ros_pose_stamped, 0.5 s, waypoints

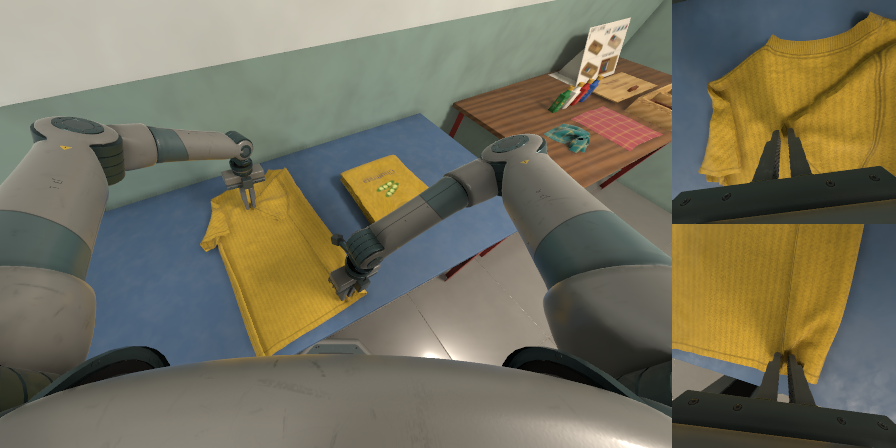R 331 -27 22, -9 15 -99, 51 -84 -17, 13. L 677 337 25, -9 14 -99, 52 -84 -17, 14. Base. Head 0 56. Camera 128 1 713, 56 0 -83, 0 -100 0
right_pose: {position: {x: 0.3309, y: -0.0268, z: 0.0221}, orientation: {x: -0.959, y: -0.270, z: 0.024, w: 0.083}}
right_gripper: {position: 0.0135}
left_pose: {position: {x: 0.6765, y: 0.3370, z: 0.0252}, orientation: {x: -0.958, y: -0.272, z: 0.025, w: 0.082}}
left_gripper: {position: 0.0138}
base: {forward: 0.0000, left: 0.0000, turn_left: 0.000}
head: {pan: 0.001, tilt: 0.978}

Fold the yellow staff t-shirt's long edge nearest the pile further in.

right_pose: {position: {x: 0.3280, y: -0.0211, z: 0.0320}, orientation: {x: -0.960, y: -0.270, z: 0.021, w: 0.074}}
right_gripper: {position: 0.0205}
left_pose: {position: {x: 0.6727, y: 0.3418, z: 0.0339}, orientation: {x: -0.960, y: -0.272, z: 0.019, w: 0.068}}
left_gripper: {position: 0.0165}
base: {forward: -0.0001, left: 0.0000, turn_left: 0.000}
head: {pan: 0.003, tilt: 0.978}
